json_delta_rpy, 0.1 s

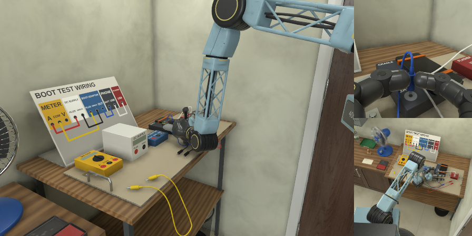R 748 -449 69, 66 -75 -3, -75 -66 -1, 3, tips 0 -16 159, 30 122 160, 0 11 161, -30 125 156. Base. Camera 449 605 452, 24 -92 -32, -97 -26 0

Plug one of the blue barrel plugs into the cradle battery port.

{"arm": {"position": {"x": -0.2, "y": -0.2, "z": -1.5}, "grip": 0.00}}
